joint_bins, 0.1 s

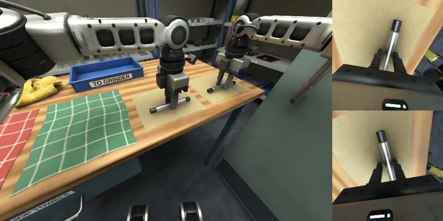R joints 110 38 -109 68 -73 90 -87, 548 -275 868, 0 0 -100, -91 -41 0, 31. L joints 106 7 -95 82 106 -89 8, 433 -37 868, 0 0 -100, -91 -40 0, 31. Torso joints 242. Base. Head -3 43. Camera 123 -4 1120, 73 -4 -68, -5 -100 0

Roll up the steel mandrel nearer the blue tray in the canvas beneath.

129 128 128 129 128 129 128 83 129 128 129 128 128 127 128 83 128 128 128 128 128 128
